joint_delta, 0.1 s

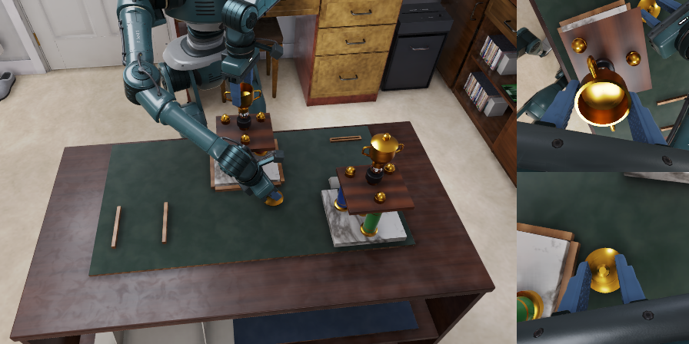R joints 75 23 -95 48 -62 61 -75, 604 -119 46, 2 51 -86, 100 -2 1, 30. L joints 116 -11 -109 65 -56 81 103, 448 -119 275, 0 0 -100, 57 -82 0, 56. Torso joints 405. Base. Camera 1184 -499 925, -57 33 -76, 51 86 -1

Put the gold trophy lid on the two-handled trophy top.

R499500500499500500499477 L503497500496500506499490 B500500500
